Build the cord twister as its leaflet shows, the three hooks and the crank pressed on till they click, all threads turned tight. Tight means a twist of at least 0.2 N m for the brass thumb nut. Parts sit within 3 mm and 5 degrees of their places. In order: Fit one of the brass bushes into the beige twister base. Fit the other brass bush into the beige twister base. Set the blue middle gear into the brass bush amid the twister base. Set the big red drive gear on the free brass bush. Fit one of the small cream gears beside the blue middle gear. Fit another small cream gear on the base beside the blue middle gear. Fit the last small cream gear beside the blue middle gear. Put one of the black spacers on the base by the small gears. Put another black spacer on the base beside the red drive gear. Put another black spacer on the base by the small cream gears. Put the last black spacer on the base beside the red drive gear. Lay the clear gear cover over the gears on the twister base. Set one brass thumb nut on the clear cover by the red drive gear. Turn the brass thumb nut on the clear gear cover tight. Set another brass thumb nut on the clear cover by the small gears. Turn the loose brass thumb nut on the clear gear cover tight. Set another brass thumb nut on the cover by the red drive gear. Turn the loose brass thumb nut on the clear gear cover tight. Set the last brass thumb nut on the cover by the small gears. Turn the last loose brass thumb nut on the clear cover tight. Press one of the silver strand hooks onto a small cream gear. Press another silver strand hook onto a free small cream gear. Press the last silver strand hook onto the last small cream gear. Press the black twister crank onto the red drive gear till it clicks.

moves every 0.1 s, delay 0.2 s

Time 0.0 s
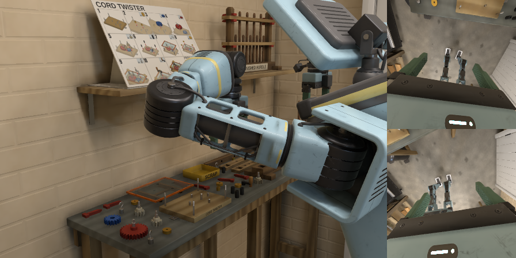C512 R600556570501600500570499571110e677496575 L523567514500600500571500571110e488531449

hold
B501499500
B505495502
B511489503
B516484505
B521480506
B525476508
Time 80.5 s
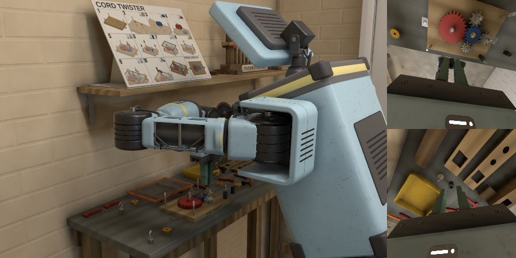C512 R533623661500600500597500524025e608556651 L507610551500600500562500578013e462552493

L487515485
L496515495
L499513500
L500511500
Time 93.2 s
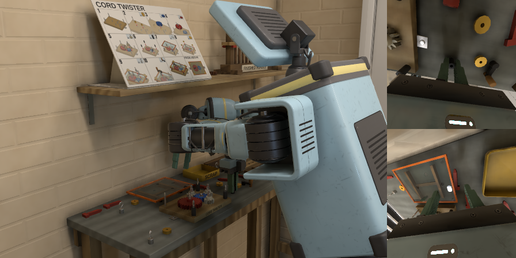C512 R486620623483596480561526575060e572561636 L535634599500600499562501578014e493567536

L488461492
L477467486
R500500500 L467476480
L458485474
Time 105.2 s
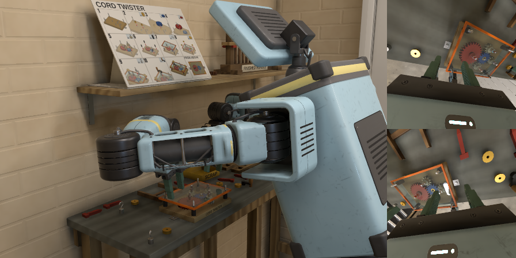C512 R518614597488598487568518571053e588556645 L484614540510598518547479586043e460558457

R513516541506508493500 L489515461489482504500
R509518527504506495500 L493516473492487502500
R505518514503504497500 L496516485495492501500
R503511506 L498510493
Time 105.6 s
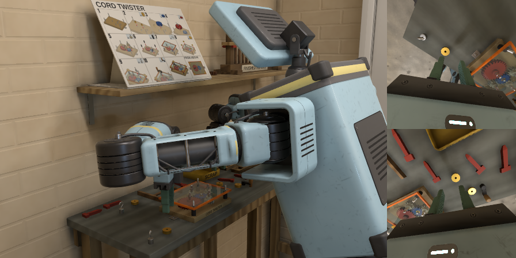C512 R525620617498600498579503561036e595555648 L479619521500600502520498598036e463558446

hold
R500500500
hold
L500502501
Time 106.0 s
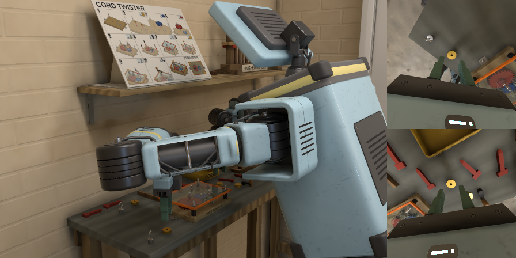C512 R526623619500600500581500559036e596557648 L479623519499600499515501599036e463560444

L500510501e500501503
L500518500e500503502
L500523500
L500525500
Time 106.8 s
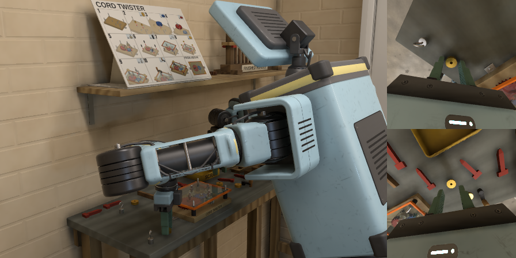C512 R526623619500600500581500559036e595556648 L479634519499600499515501599036e463564446

L500500500
L500500500500500500464
hold
hold
hold
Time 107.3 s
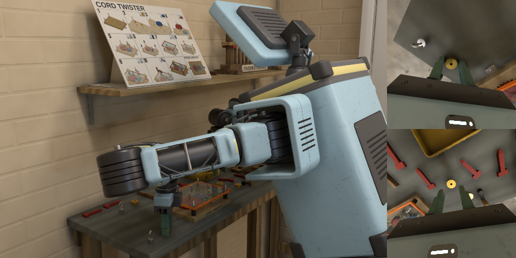C512 R526623619500600500581500559036e595556648 L479635519499600499515501599032e463564446

hold
hold
L500487500
L500475500
L502468502
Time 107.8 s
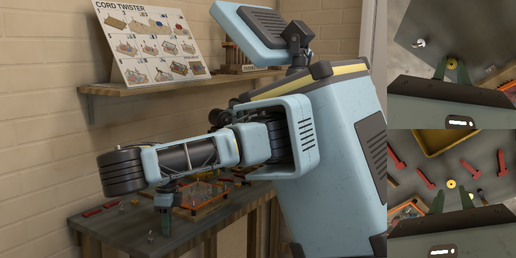C512 R526623619500600500581500559036e595556648 L479635519499600499515501599025e463564446

L505467505
L510469510e495485511
L514474515e494488520
L519480521e493493528
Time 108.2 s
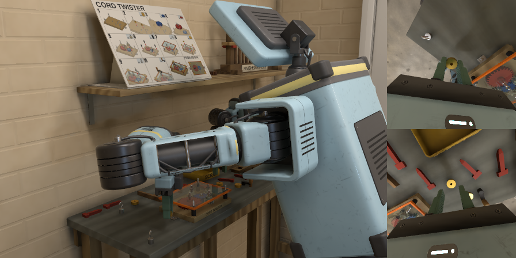C512 R526623619500600500581500559036e595556648 L480621520499600499515501599025e463560446

L523485525e493496535
L528491530e494497543
L530496532
L524504526
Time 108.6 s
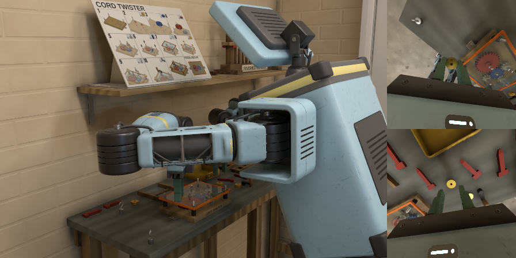C512 R526624619500600500581500559036e595557648 L489613530499600499515501599025e460556458

L516512517
L508513508
L502512502
L500511499
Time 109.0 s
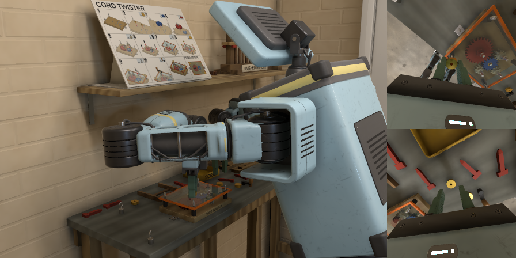C512 R526624619500600500581500559036e595556648 L498615541499600499515501599025e459557475

L500510499
L500506500
hold
hold
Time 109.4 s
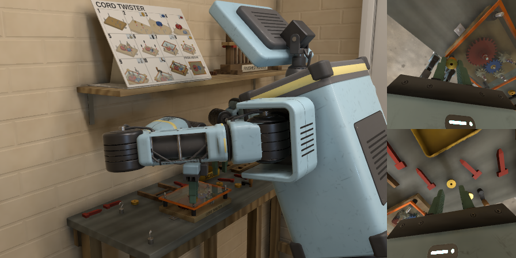C512 R526623619500600500581500559036e595556648 L498620541499600499515501599025e459560475

L500504500
L500508500
L500506500
hold
hold
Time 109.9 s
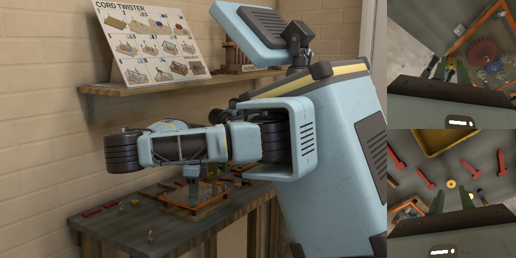C512 R526623619500600500581500559036e595556648 L498622541499600499515501599025e459562475

L500501500500500500511
hold
hold
hold
L503500498
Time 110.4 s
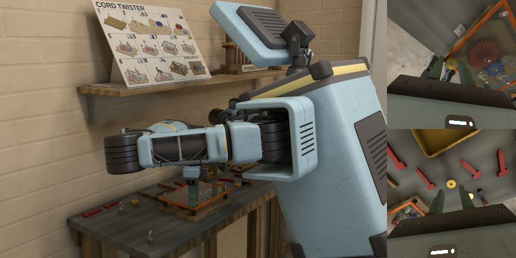C512 R526624619500600500581500559036e595556648 L498622541499600499515501599036e459562475

L509501493
L511501490
L508500491
L504500487
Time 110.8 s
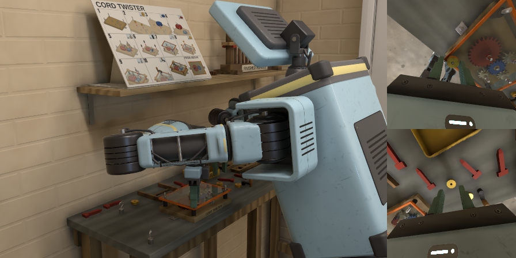C512 R526623619500600500581500559036e595556648 L500622539499600499515501599036e460562475

L500500481e499496484
L495500481500499500500
L491500488
L485501496
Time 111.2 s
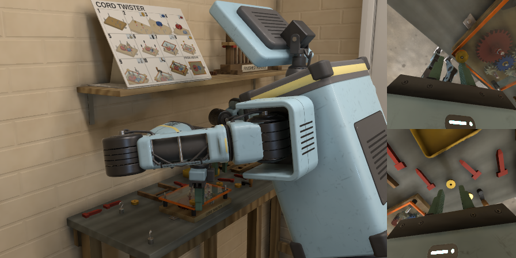C512 R526623619500600500581500559036e596556648 L503623534499600500516501599037e459562472

L475501502
L473501507
L481501511
L492500515
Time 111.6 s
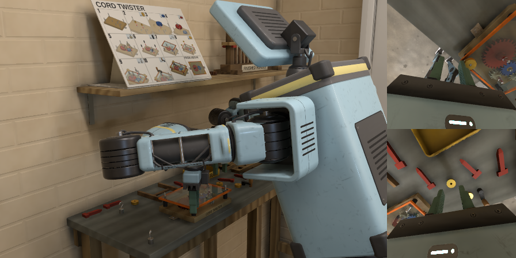C512 R526623619500600500581500559036e595556648 L497623530500600499515501599036e460561464

L500500519
L505500518
L509500513
L516501506
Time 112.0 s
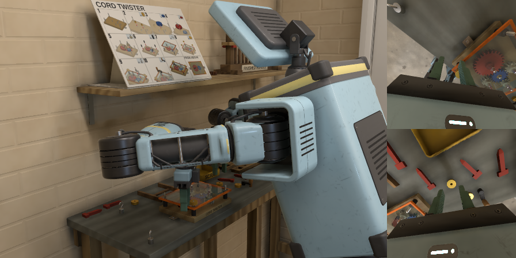C512 R526624619500600500581500559036e595556648 L492623536499600499515501599036e459561467

L526501499e500500513
L527500493
L517500491
L507500487
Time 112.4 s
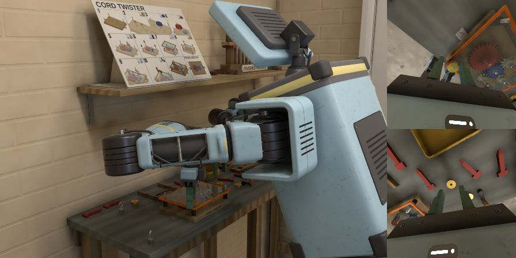C512 R526624619500600500581500559036e595556648 L498623539499600500514500599037e459562473

L500500481
L495500482
L492501488
L484501495
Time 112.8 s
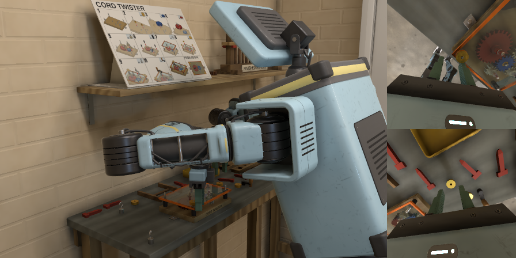C512 R526623619500600500581500559036e595557648 L503623534499600500515500599037e459562471

L474501502
L472501507
L482501510
L492500514
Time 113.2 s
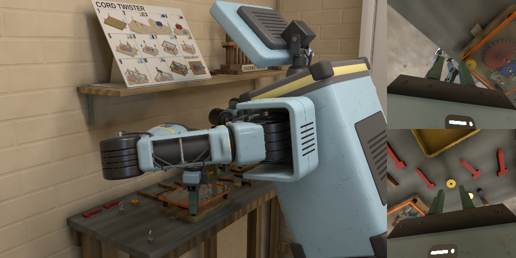C512 R526623619500600500581500559036e595557648 L497623530500600500515500599035e460561464

L500500519
L505500519
L509500513
L516500506e500498513
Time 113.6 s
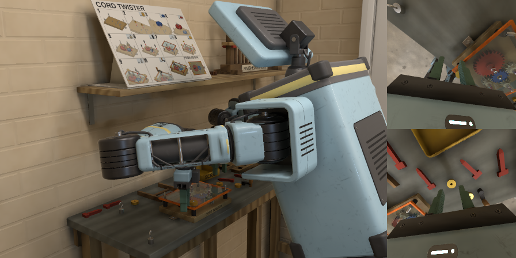C512 R526623619500600500581500559036e595557648 L492623535499600499515501599036e459561467

L526500499
L527500493
L517500491
L507501487
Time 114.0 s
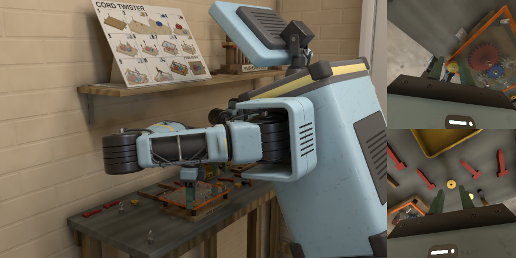C512 R526623619500600500581500559036e595556648 L498623539499600500514500599037e459561474

L500501481
L495501481
L491501488
L480501495
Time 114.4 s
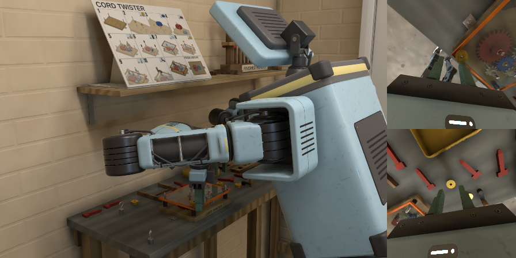C512 R526623619500600500581500559036e595556648 L503623534500600500515500599037e459562471

L464501502
L463501516
L483501531e499497524
L508499530
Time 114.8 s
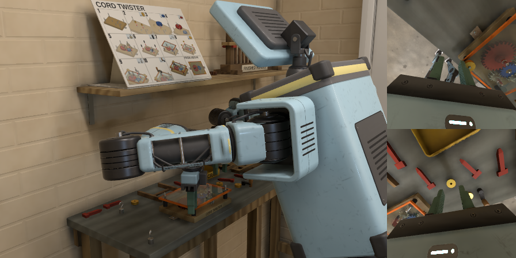C512 R526623619500600500581500559036e595556648 L495623531500600500515500599036e460561463

L524499515
L524499502
L512499498
hold
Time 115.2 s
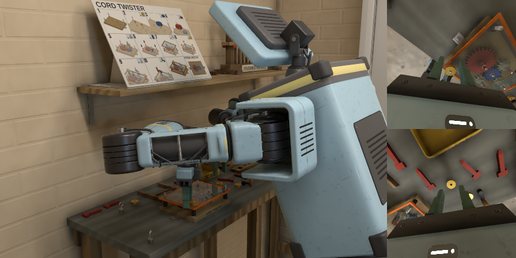C512 R526624619500600500581500559036e595556648 L495623541500600500515501599036e459561474

hold
L500500501500500500492
hold
L500500500500500500492
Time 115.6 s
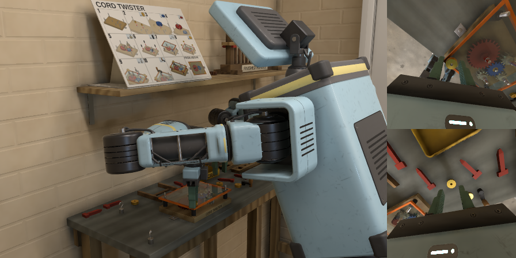C512 R526623619500600500581500559036e595556648 L498623541499600500515500599036e459562475

hold
L500500500500500500492
hold
hold
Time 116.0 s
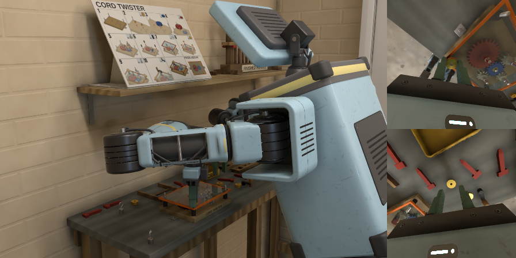C512 R526623619500600500581500559036e595556648 L498623541499600500515500599024e459562475

hold
L500500500500521500500
L500500500500543500500
L500500500500550500500e500493502
L500500500500550500500
L500500500500550500500
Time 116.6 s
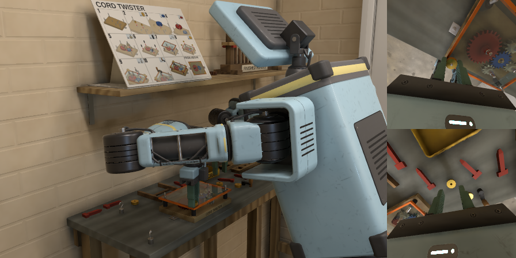C512 R526623619500600500581500559036e595556648 L498623541499600500545501589024e459561475

L500500500500550500500
L500500500500551500500e500494502
L500500500500551500500
L500500500500550500500
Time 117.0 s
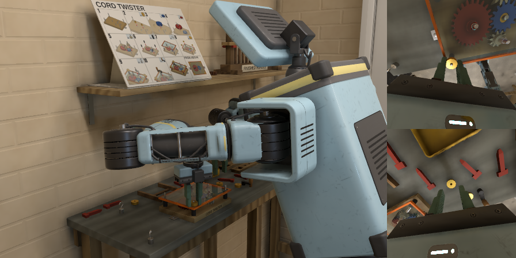C512 R526623619500600500581500559036e595556648 L498623541499600500594501534024e459559475

L500500500500547500500
L500500500500530500500
hold
hold
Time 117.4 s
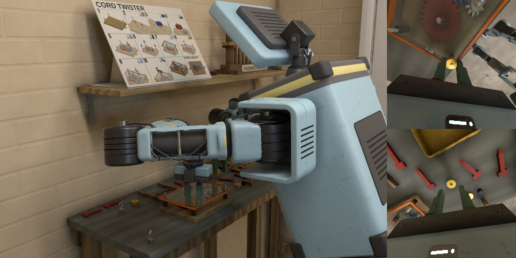C512 R526623619500600500581500559036e595556648 L498623541499600500592501461024e459557476

hold
L500500500500523500500e500494502
L500500500500542500500
L500500500500531500500
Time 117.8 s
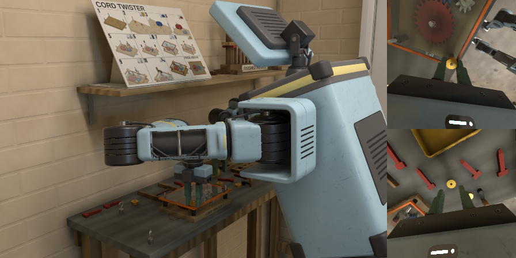C512 R526623619500600500581500559036e595556648 L498623541499600500588501453024e459557476

L500500500500512500500
hold
hold
L500500500500501500511
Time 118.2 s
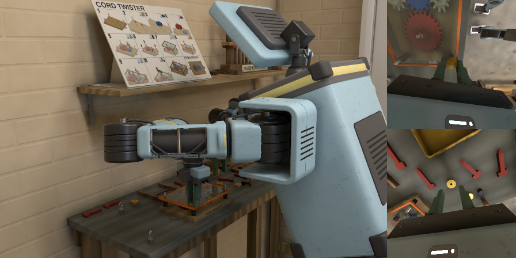C512 R526623619500600500581500559036e595557648 L498623541499600500563500423025e459556476

hold
hold
hold
R500501500 L500498500
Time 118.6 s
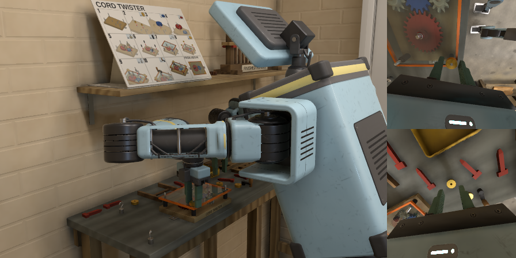C512 R526623619500600500581500559036e595557648 L498623541499600500563500422036e459556476

R500509500 L500490500500499500500
R499518500 L498483501500495500500
R499524500 L492482506499484500500
R500524500 L485485510499473500500
R500518500 L482491513500466500500e500493501
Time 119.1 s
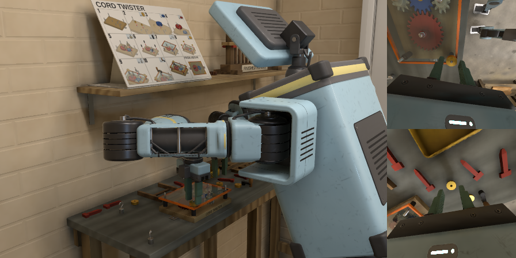C512 R525627619500600500581500559036e595559648 L498619541499600500565500424036e459554476

R500511500500500500464 L481496513500463500500
R500505500 L482498512500462500500
L483500511500461500500
R500500500 L483500511500461501500
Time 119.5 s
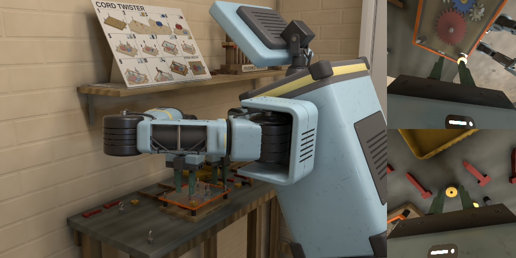C512 R525635619500600500581500559036e594562648 L491614546500600499593500463036e459551477

L484500511500462501500e500498504
L485500510500462500500e500498503
L485501510500462500500e500500503
L485501511500462501500e501501506
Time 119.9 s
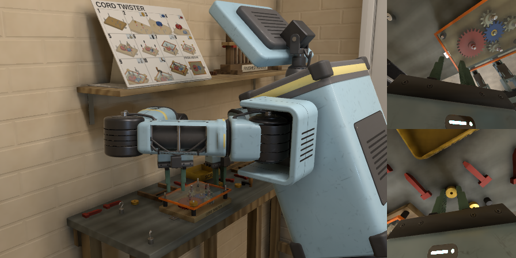C512 R526636619500600500581500559024e594563648 L483614550500600499598501521036e459552478

L485501511500462501500e501501506
L484501511501461500500e501500506
L483502510500462500500
L482500511500462500500
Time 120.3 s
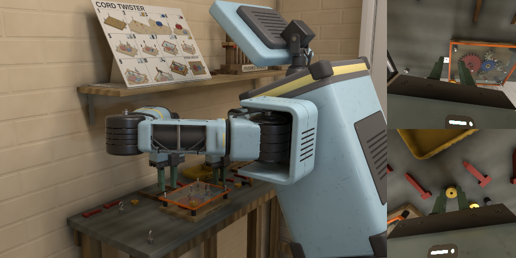C512 R525636619500600500581500559024e594562647 L476614555499600499570501572036e460552481

L482501512500462500500
L481501513500462501500
L479501515500465501500e502499511
L478501515500474500500e503499513
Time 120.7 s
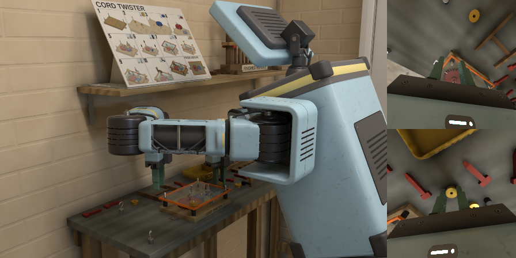C512 R526636619500600500581500559024e594563647 L469615560500600499518501598036e460553484

L476503516500484500500e504501515
L469506521501492501500
L465512523
L473515518
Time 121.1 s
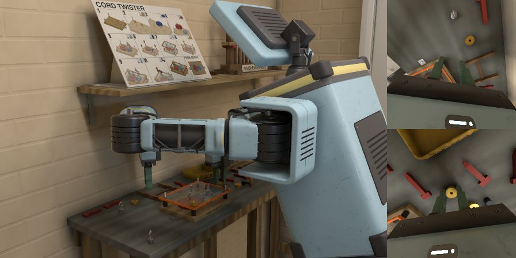C512 R526636619500600500581500559024e594562647 L459615566500600499478501597036e461553490

L484517511
L493511505
hold
hold
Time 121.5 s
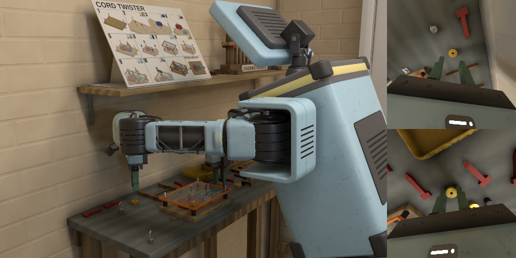C512 R526636619500600500581500559024e594563647 L447622573500600499475501597036e464557500

L500500499
R500498500
R500488500
R499476499
